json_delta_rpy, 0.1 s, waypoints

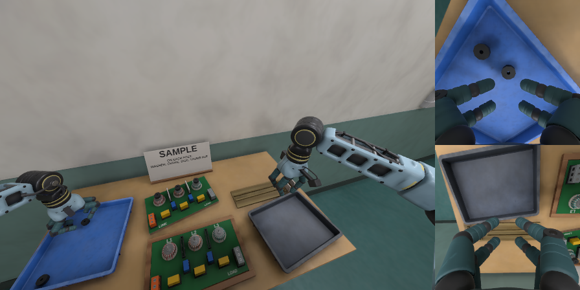R 415 -304 176, 0 0 -100, -10 100 0, 24, tips 19 -20 131, 19 20 131, -19 20 131, -19 -21 131. L 503 427 40, 0 0 -100, 70 -72 0, 32, tips 19 24 109, 19 -24 109, -19 -25 109, -19 24 109. Base. Camera 140 -16 589, 80 -15 -58, -19 -98 0

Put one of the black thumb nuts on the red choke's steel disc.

{"right": {"position": {"x": 0.0, "y": -0.3, "z": -0.1}, "thumb": {"thumb_x": 0.0, "thumb_y": 0.1, "thumb_z": 0.0}, "index": {"index_x": 0.0, "index_y": 0.4, "index_z": 0.1}, "middle": {"middle_x": 0.0, "middle_y": -0.6, "middle_z": 0.3}, "ring": {"ring_x": 0.0, "ring_y": 0.1, "ring_z": 0.0}}, "left": {"position": {"x": 0.2, "y": -0.4, "z": -0.3}, "rotation": {"roll": 0.1, "pitch": 0.3, "yaw": -0.9}, "grip": 0.29, "thumb": {"thumb_x": 0.0, "thumb_y": 0.2, "thumb_z": 0.1}, "index": {"index_x": 0.0, "index_y": 0.1, "index_z": 0.1}, "middle": {"middle_x": 0.0, "middle_y": -0.1, "middle_z": -0.1}, "ring": {"ring_x": 0.0, "ring_y": -0.1, "ring_z": 0.2}}, "base": {"forward": -0.4, "left": 0.4, "turn_left": 0.0}}
